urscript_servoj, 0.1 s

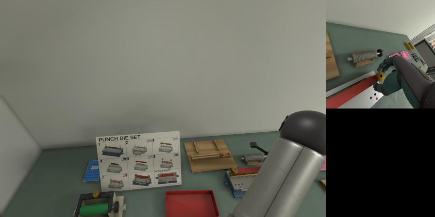R joints 49 48 -2 96 -7 0 9, 433 -438 101, -2 1 -100, 61 -79 -2, 35, tips 16 22 124, 24 72 125, 6 72 125, -10 41 64, -22 39 57. Torso joints 766. Base. Camera 28 143 845, 79 -8 -61, -10 -100 0
servoj([0.8520, 0.8380, -0.0428, 1.6792, -0.1171, -0.0005, 0.1643])
rq_move(163)
set_thumb([0.016, 0.022, 0.124])
set_index([0.024, 0.072, 0.125])
set_middle([0.006, 0.072, 0.125])
set_ring([-0.010, 0.041, 0.064])
set_little([-0.022, 0.039, 0.057])
set_torso([0.766])
set_base([0.000, 0.000, 0.0000])

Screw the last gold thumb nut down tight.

servoj([1.2676, 0.9043, 0.4198, 1.6417, -0.3968, 0.0637, -0.1298])
rq_move(161)
set_thumb([0.014, 0.021, 0.125])
set_index([0.023, 0.072, 0.126])
set_middle([0.006, 0.073, 0.125])
set_ring([-0.010, 0.041, 0.065])
set_little([-0.021, 0.040, 0.059])
set_base([0.000, 0.000, -0.0003])
